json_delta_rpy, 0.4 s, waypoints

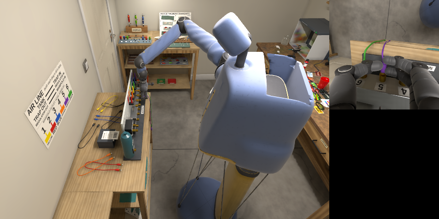R 704 -426 919, 4 -13 -99, -33 93 -14, 1, tips 0 -14 160, 15 6 161, -15 13 161. Base. Camera 143 859 2076, 21 -70 -69, -96 -28 0

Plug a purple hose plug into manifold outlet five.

{"arm": {"position": {"x": 4.2, "y": 1.3, "z": 0.9}, "rotation": {"roll": 0.5, "pitch": 0.8, "yaw": -0.2}, "grip": 0.00, "thumb": {"thumb_x": 0.0, "thumb_y": 19.3, "thumb_z": -13.2}, "index": {"index_x": 0.0, "index_y": -16.2, "index_z": -11.0}, "middle": {"middle_x": 0.0, "middle_y": -16.6, "middle_z": -10.1}}, "base": {"forward": 0.1, "left": 0.1, "turn_left": 0.1}}
